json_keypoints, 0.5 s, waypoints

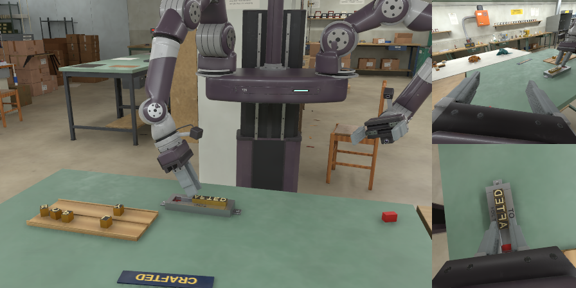R 385 -220 906, 8 45 -89, 99 -16 1, 25. L 304 245 1033, 82 -56 -7, -55 -77 -31, 94. Base. Camera 1263 -89 1312, -95 -8 -31, -8 100 0
{"right": {"points": [375.4, -274.4, 1012.6, 362.9, -216.7, 905.8, 407.3, -224.1, 906.1]}, "left": {"points": [205.2, 312.8, 1041.3, 272.4, 201.2, 1015.1, 335.6, 289.1, 1050.7]}, "base": [0.0, 0.0, 0.000]}

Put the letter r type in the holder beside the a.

{"right": {"points": [419.2, -390.6, 1051.8, 398.9, -395.4, 931.6, 443.5, -389.2, 932.2]}, "base": [-0.1, 0.0, 0.000]}
